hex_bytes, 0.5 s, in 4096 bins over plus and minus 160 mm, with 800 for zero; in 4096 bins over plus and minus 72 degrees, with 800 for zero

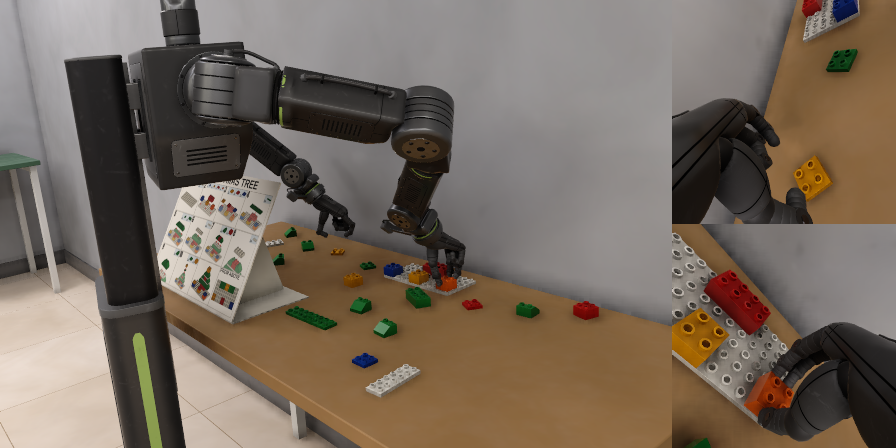R 197 474 1293, 7 100 -5, 76 -2 65, 26, tips 13 18 104, 20 57 105, 5 57 105, -9 36 47, -18 35 43. L -36 463 1628, 0 100 0, -97 0 24, 28, tips 13 -11 90, 13 -67 91, 5 -37 62, -8 -34 56, -18 -33 50. Base. Camera 506, -2 25 97, 100 8 0

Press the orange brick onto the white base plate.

80B7F6867800800800DD180683F7DE7FF7E07F98027E57F1800800800800800800800800800800800800A7B800800800800800800800800800800800800800800800800800800
